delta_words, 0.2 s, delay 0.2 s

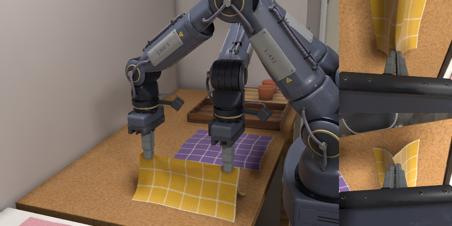R 121 447 913, 0 100 0, -44 0 -90, 2. L -75 447 1006, 0 100 0, -44 0 -90, 2. Base. Camera 550, -1 32 95, 100 5 0

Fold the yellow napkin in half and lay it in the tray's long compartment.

R right 13 up 76 away 51 tipaway 2 ccw 1 tipright 1 open 3 L right 14 up 75 away 50 tipaway 2 ccw 1 tipright 1 close 2 B500500500
